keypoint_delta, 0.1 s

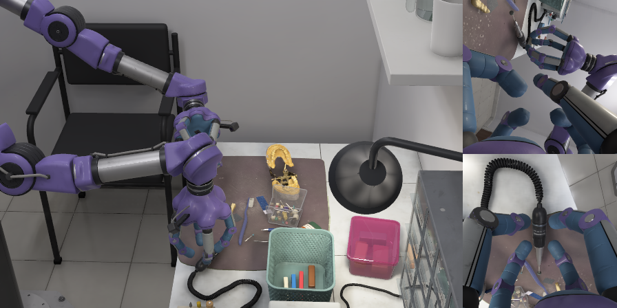R -88 1131 1235, 0 100 0, -24 0 97, 44, tips 0 -32 179, 31 0 179, 0 32 179, -32 0 179. L -96 1058 1484, 14 22 -97, 87 -50 1, 14, tips 0 0 179, 34 0 132, 0 -34 132, -34 0 132. Camera 1186, -1 57 82, 100 2 0

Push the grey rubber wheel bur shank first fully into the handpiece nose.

R500510499502500493498500508t500496500i505500500m500504500r496500500 L500500500503498500496502500t500500499i500500500m500500500r500500501
